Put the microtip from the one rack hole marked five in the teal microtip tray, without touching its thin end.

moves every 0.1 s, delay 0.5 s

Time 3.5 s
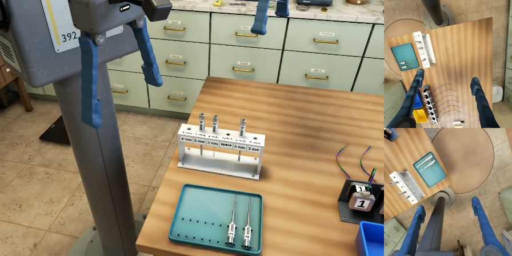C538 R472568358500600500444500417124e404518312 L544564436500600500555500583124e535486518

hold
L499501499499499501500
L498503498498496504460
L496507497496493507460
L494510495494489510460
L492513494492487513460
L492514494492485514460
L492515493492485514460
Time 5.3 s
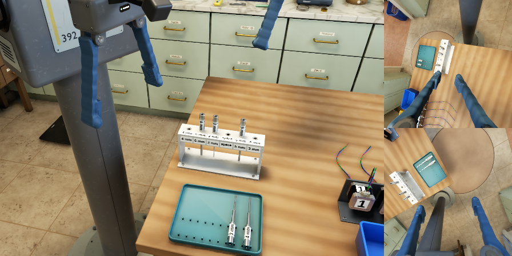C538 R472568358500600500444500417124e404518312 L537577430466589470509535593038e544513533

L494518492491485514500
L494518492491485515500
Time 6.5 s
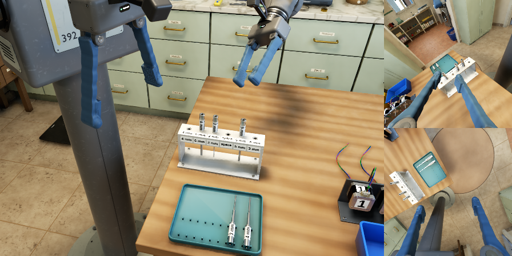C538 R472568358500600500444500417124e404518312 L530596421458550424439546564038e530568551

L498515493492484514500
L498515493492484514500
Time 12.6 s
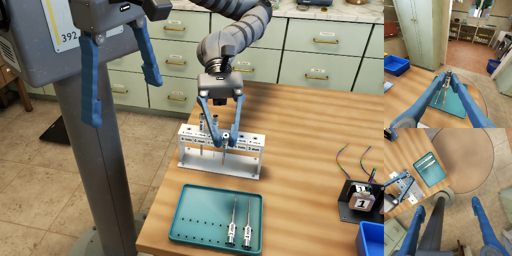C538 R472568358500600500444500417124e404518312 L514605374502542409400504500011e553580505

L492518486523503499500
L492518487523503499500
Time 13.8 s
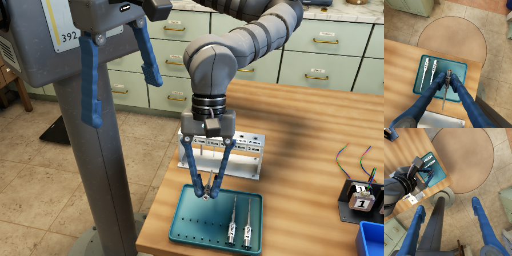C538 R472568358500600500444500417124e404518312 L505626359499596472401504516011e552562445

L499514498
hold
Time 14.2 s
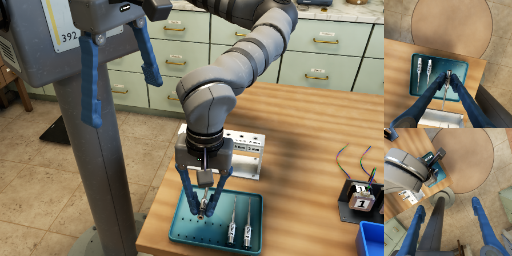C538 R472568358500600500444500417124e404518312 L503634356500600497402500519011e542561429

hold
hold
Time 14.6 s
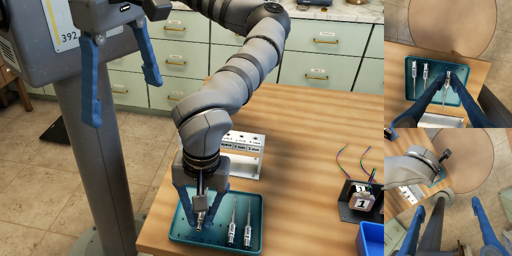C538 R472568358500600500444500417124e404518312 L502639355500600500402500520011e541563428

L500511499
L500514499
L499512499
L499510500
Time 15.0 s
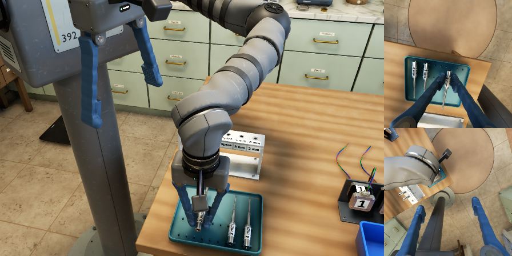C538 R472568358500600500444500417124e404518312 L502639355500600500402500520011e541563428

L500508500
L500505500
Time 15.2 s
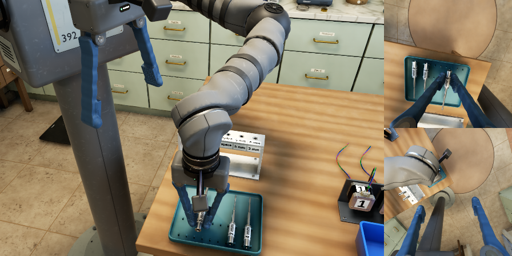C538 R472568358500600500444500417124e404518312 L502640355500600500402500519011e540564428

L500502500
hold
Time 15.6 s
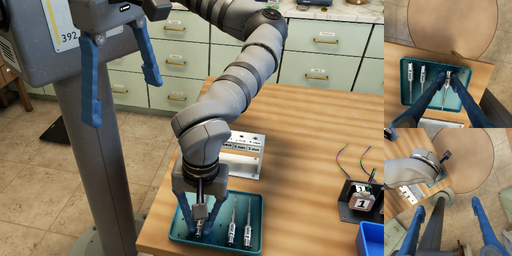C538 R472568358500600500444500417124e404518312 L502644355500600500402500519011e539566428

L500500500500500500507
hold
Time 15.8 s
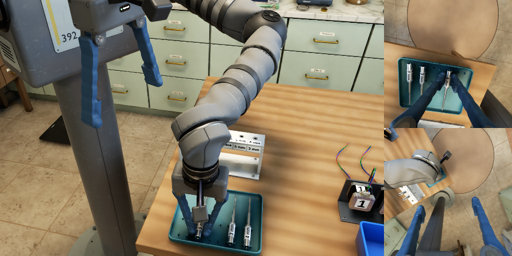C538 R472568358500600500444500417124e404518312 L502645355500600500402500519011e539567428

hold
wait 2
L500496500
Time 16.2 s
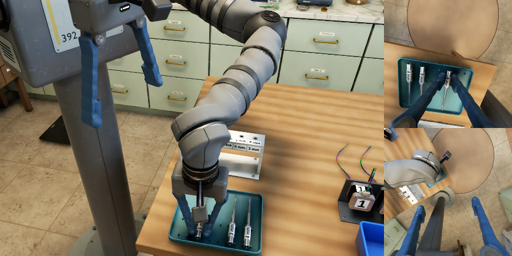C538 R472568358500600500444500417124e404518312 L502645355500600500402500519011e539567428

L500487500
L500475500
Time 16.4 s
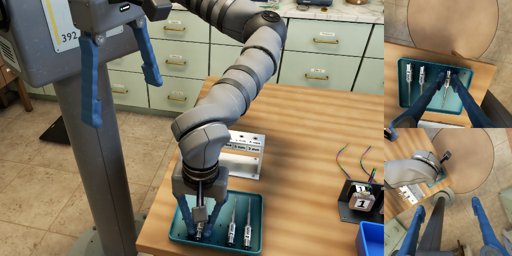C538 R472568358500600500444500417124e404518312 L502645355500600500402500519019e539567428

L501464500
L500456500500500500540
L500452500500500500540
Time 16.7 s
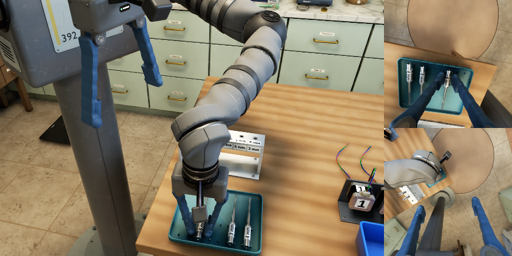C538 R472568358500600500444500417124e404518312 L502645355500600500402500519019e539567428

L500454500501500500540
L500460500501500500540
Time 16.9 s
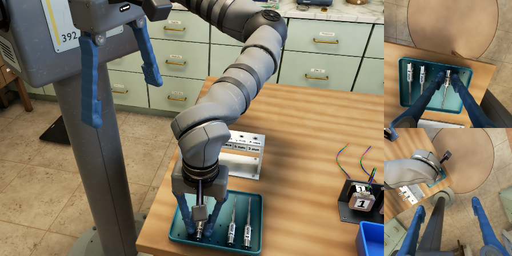C538 R472568358500600500444500417124e404518312 L502642355500600500402500519019e540564428

L500472500501500500526
L499485500
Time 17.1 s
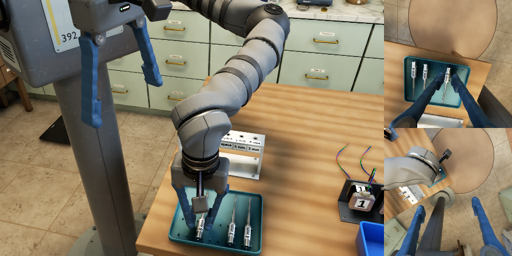C538 R472568358500600500444500417124e404518312 L502635355500600500402500519019e541559428

hold
L500499500
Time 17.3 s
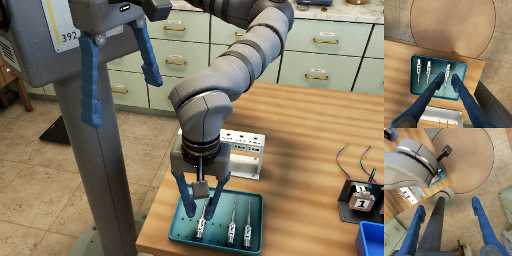C538 R472568358500600500444500417124e404518312 L502627355500600499402501519024e542554428

hold
hold
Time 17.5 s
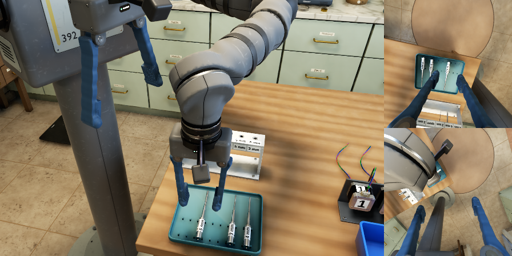C538 R472568358500600500444500417124e404518312 L502620355501600500402501519059e543549427

hold
hold
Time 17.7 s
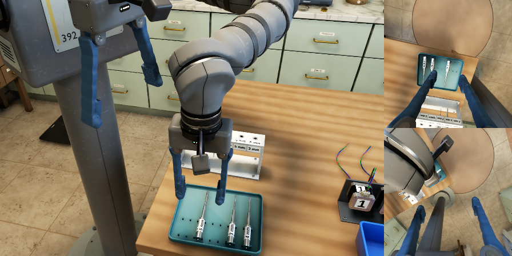C538 R472568358500600500444500417124e404518312 L502617355501600500402501519060e543548427

hold
hold
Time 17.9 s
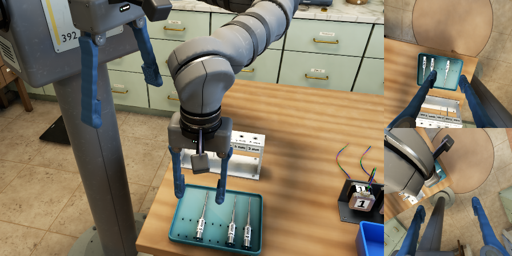C538 R472568358500600500444500417124e404518312 L502617355501600500402500519060e543548427

hold
hold
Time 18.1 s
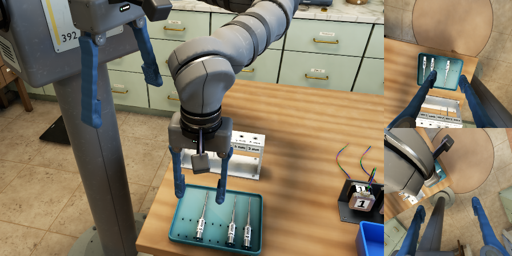C538 R472568358500600500444500417124e404518312 L502617355501600500402500519060e543548427

hold
hold
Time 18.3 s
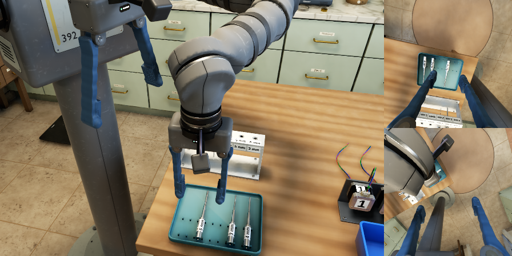C538 R472568358500600500444500417124e404518312 L502617355501600500402500519060e543548427

hold
hold
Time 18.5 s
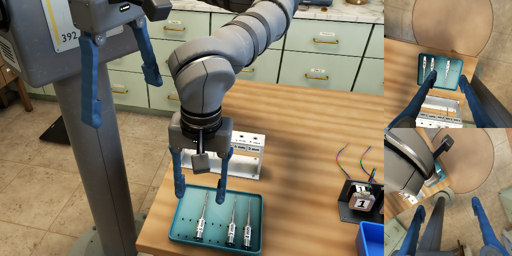C538 R472568358500600500444500417124e404518312 L502617355501600500402500519060e543548427

done
